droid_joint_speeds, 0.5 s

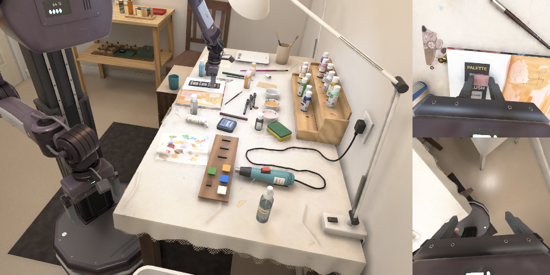R joints -9 -1 -5 107 -11 -97 16, 403 -182 886, 0 0 -100, 0 -100 0, 110. L joints -10 76 -81 44 2 32 -59, 52 718 781, 0 0 -100, 54 -84 -1, 33. Torso joints 868. Base. Camera 907 -369 1491, -50 61 -61, 75 66 5

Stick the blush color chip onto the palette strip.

[0.00, 0.00, 0.00, 0.00, 0.00, 0.00, 0.00, 0.00, -0.06, 0.03, 0.01, -0.01, 0.07, 0.04, 0.05, 0.74, 0.000, 0.000, 0.000, 0.000]
